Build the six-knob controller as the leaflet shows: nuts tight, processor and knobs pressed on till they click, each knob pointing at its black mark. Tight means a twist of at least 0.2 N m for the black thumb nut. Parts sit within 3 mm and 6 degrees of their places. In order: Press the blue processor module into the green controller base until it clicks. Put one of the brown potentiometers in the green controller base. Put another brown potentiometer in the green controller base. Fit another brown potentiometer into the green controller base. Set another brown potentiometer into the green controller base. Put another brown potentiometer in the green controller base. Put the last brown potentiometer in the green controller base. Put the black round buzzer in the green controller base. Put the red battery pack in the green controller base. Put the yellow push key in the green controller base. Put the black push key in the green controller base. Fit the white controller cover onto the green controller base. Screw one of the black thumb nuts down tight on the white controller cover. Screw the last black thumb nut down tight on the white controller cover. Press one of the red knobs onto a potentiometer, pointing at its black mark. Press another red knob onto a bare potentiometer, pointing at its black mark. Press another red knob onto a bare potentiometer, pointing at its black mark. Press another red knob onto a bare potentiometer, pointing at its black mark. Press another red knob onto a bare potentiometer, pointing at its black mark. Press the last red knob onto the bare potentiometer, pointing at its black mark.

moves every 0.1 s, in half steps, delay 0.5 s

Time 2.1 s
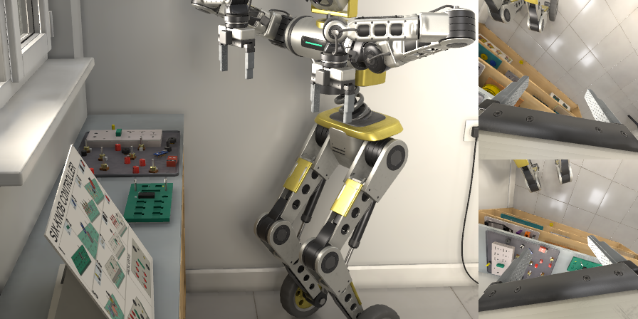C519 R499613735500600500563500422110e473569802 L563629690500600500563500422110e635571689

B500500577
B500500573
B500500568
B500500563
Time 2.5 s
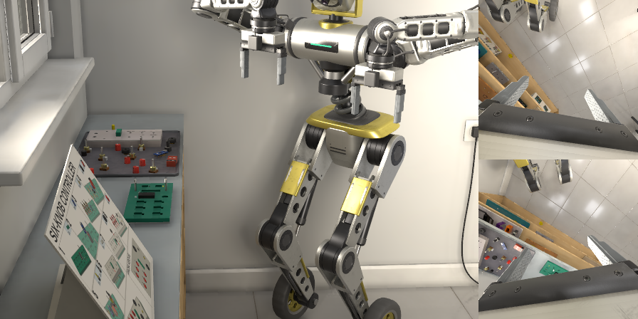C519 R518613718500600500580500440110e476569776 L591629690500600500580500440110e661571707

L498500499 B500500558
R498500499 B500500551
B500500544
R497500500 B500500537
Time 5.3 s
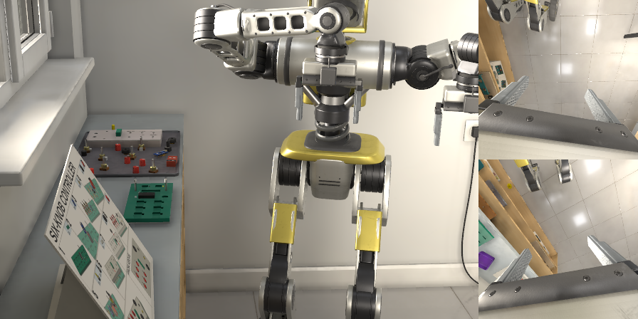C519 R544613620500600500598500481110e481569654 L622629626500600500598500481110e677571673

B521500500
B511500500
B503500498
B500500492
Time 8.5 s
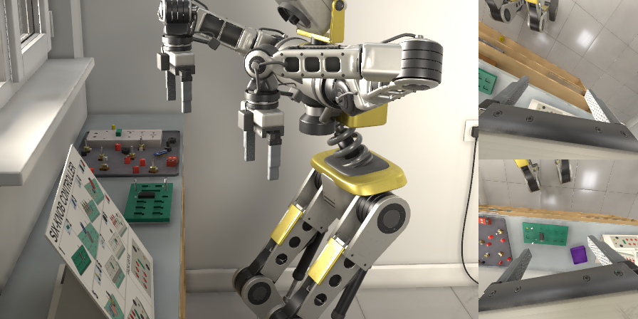C519 R462613657500600500535500406110e458569728 L507629593500600500535500406110e576570570

R488524550500536500460
R478548598500572500460
R472558621498586499460
R472556618500586500460
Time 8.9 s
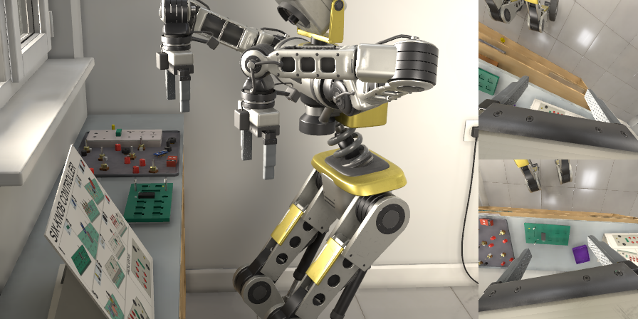C519 R462613657500600500534500406110e458569729 L507629593500600500534500406110e575570570

R473556617501588498465e512518617
R475556618501590498500
R475554618500588500500
R473554617500588500500
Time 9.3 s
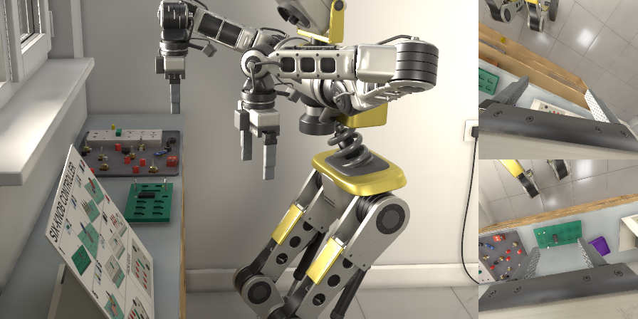C519 R458621674500600499493499400066e456572746 L507629594500600500534500406110e575571570

R473554617501588498500
R473556617501588498500
R473556617503588500500
R472554618502588501500
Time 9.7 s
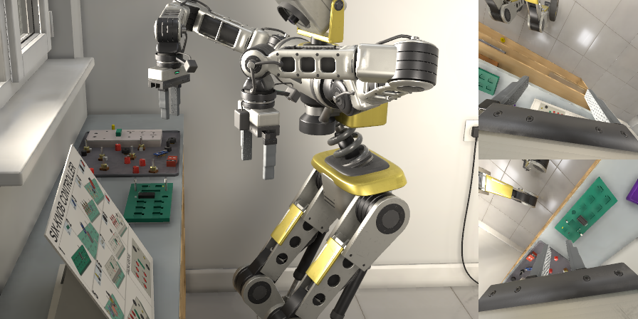C519 R453633700500600499433499426031e460577772 L507629593500600500534500406110e575571570

R473554617500588500500
R473554617500586500500
R475556611503578500500
R477560599503566500500
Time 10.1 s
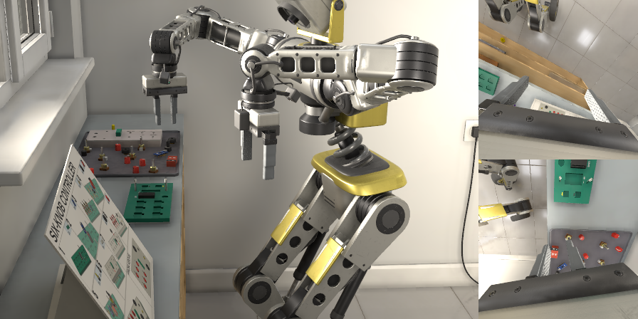C519 R447646725500600500401500483031e472588793 L507629593500600500534500406110e575571570

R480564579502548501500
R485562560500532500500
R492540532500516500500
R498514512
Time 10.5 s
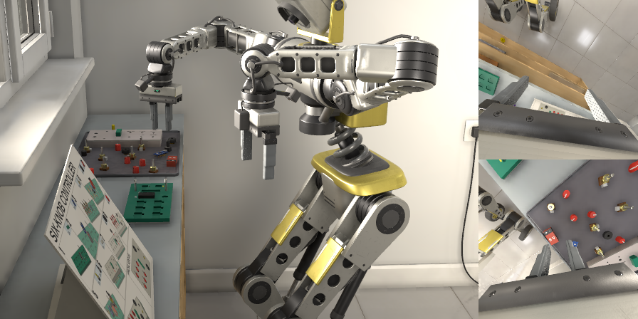C519 R442658750500600500411501545031e487597806 L507629593500600500534500406110e575570570

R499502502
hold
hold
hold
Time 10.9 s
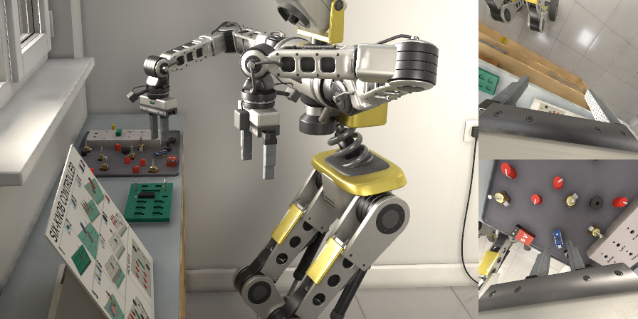C519 R439670764501600500426501567031e492600809 L507629594500600500534500406110e575570570

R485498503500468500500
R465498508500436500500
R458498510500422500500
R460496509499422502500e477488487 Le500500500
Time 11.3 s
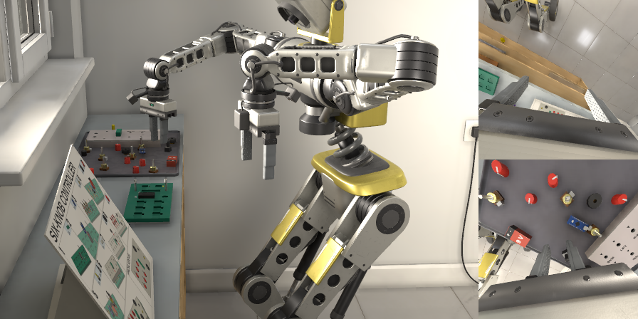C519 R438670764500600500426500567031e492600809 L507629593500600500534500406110e575570570

R461496510499422502500
R463496508502428501500
R478500505502454501500
R490500503
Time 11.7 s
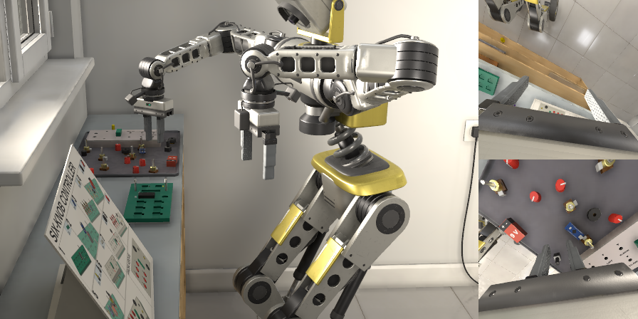C519 R433670765501600500406501535031e489599807 L507629593500600500534500406110e575570570

R496500502500498500500
hold
hold
hold
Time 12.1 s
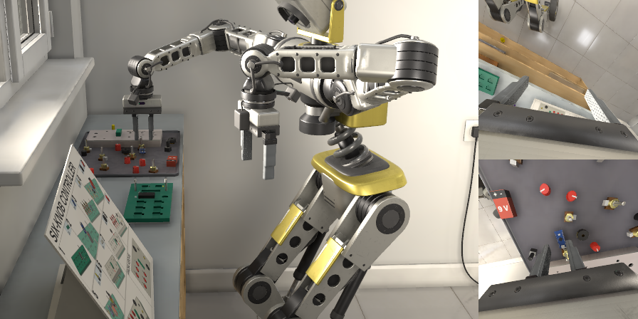C519 R426669767500600500401500487031e485597805 L507629593500600500534500406110e575570570

R502520501
R502540501
R502546501
R500538500
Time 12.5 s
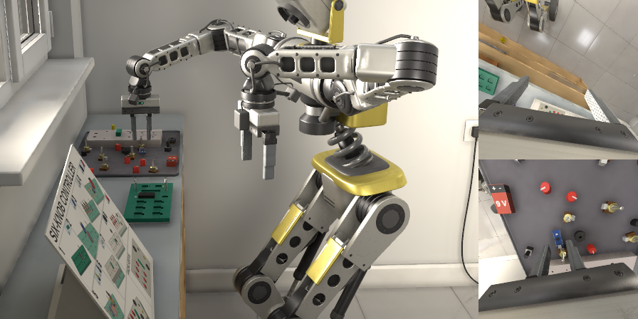C519 R425669767500600500401500486031e484597805 L507629593500600500534500406110e575570570

R500524500
R500510500
R500502500
hold
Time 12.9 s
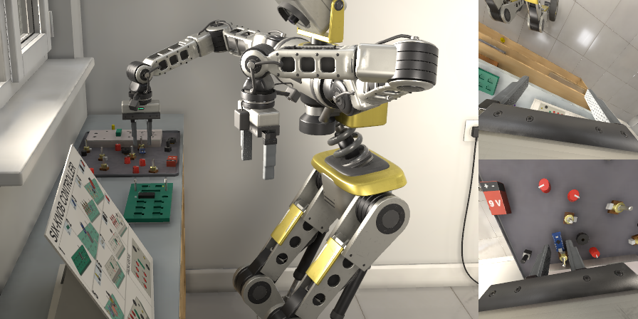C519 R425676767500600500401500486031e483598804 L507629593500600500534500406110e575570570

hold
R500500500500500500469
hold
hold
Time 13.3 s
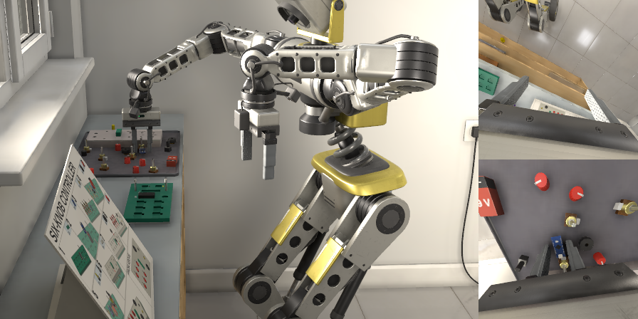C519 R425679767500600500401500486031e482598803 L507629593500600500534500406110e575570570

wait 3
R501464498
R502430491500496500500
R506424464500484500500
R511440435500470500500
R512460408500458500500e466474473
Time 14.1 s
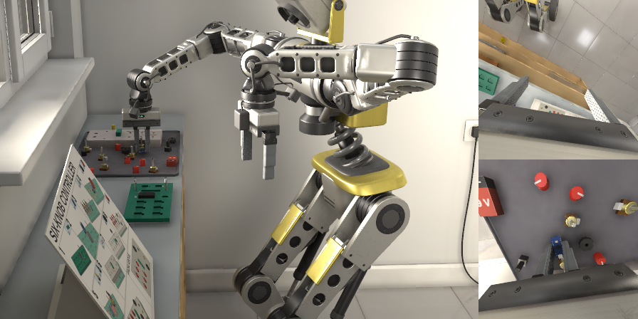C519 R425679767500600500401500486017e482598803 L507629593500600500534500406110e575570570

R516478390500448500500e450476460
R517490383500444500500e441478445
R521500381498442499500
R518498381500442500500
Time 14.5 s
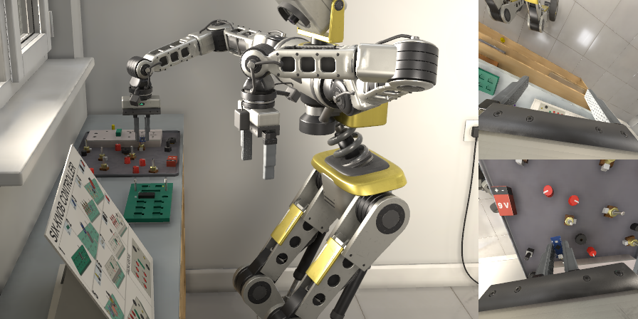C519 R426666762500600500402500478017e483596804 L507629594500600500534500406110e575570570

R519498380500444500500
R518500378498444499500
R518500378498442499500
R519498380499442502500e457490404
